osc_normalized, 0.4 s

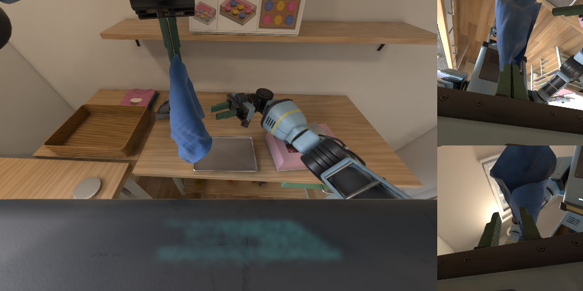R 480 7 255, -50 86 12, -86 -50 1, 32. L 428 92 446, -50 -12 -86, 21 -98 1, 2. Base. Head 0 52. Camera 91 0 572, 62 0 -79, 0 -100 0

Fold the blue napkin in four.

[-0.002, 0.058, -0.011, 0.077, 0.038, 0.219, 0.41, 0.000, 0.000, 0.000, 0.000, 0.000, 0.000, 1.00, 0.000, 0.000, 0.000, 0.000, 0.000]
